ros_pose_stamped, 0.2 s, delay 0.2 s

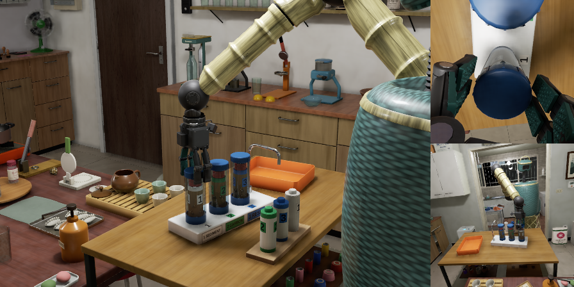R 717 70 1077, 0 0 -100, -99 17 0, 73. Base. Camera -454 936 1616, 74 -60 -29, -63 -78 -1
pose: {position: {x: 0.7169, y: 0.0699, z: 1.0768}, orientation: {x: -0.645, y: 0.764, z: 0.002, w: 0.001}}
gripper: {position: 0.0729}
base: {forward: 0.0000, left: 0.0000, turn_left: 0.000}

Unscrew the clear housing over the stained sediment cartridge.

pose: {position: {x: 0.7172, y: 0.0697, z: 1.0766}, orientation: {x: -0.645, y: 0.764, z: 0.002, w: 0.001}}
gripper: {position: 0.0329}
base: {forward: -0.0001, left: 0.0000, turn_left: 0.000}
